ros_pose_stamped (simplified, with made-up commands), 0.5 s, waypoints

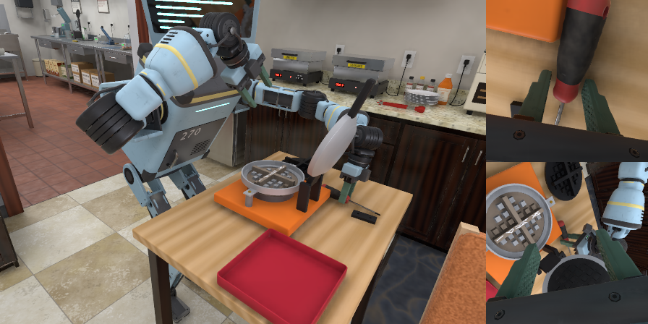R 423 -82 350, 12 66 -74, 13 73 67, 64. L 654 121 17, -6 -18 -98, 4 98 -18, 36. Base. Camera 877 -756 520, -54 73 -42, 79 61 5
right_pose: {position: {x: 0.4232, y: -0.0816, z: 0.3498}, orientation: {x: 0.082, y: 0.929, z: 0.360, w: 0.035}}
right_gripper: {position: 0.0637}
left_pose: {position: {x: 0.6541, y: 0.1209, z: 0.0174}, orientation: {x: -0.024, y: -0.995, z: 0.092, w: 0.028}}
left_gripper: {position: 0.0357}
base: {forward: 0.0000, left: 0.0000, turn_left: 0.000}

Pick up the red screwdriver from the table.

right_pose: {position: {x: 0.4230, y: -0.0817, z: 0.3500}, orientation: {x: 0.081, y: 0.931, z: 0.356, w: 0.032}}
left_pose: {position: {x: 0.6540, y: 0.1208, z: 0.0175}, orientation: {x: -0.023, y: -0.995, z: 0.092, w: 0.031}}
left_gripper: {position: 0.0000}
base: {forward: -0.0001, left: 0.0002, turn_left: 0.000}
